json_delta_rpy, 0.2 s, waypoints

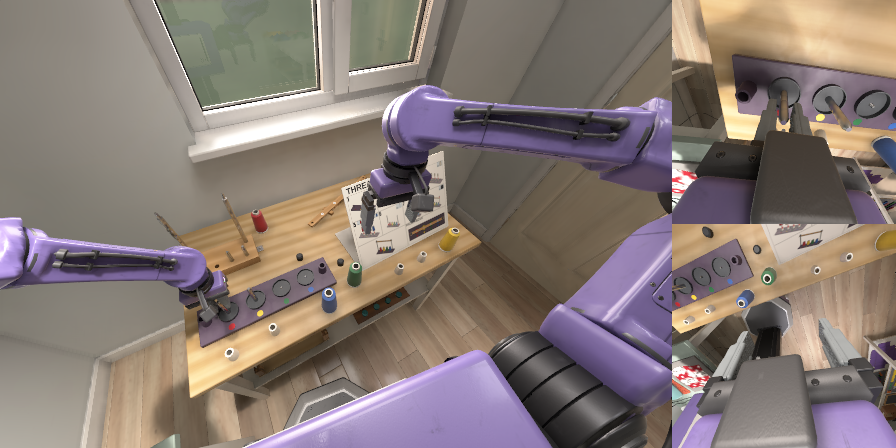R 390 -230 344, 0 0 -100, 0 -100 0, 94. L 450 204 83, 0 0 -100, 11 -99 0, 22. Base. Camera 124 -24 698, 62 -21 -76, -31 -95 0

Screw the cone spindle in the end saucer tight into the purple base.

{"right": {"position": {"x": 0.1, "y": -0.1, "z": 0.0}}, "left": {"position": {"x": 0.2, "y": -0.2, "z": 0.0}, "rotation": {"roll": 0.0, "pitch": 0.0, "yaw": 35.0}}}
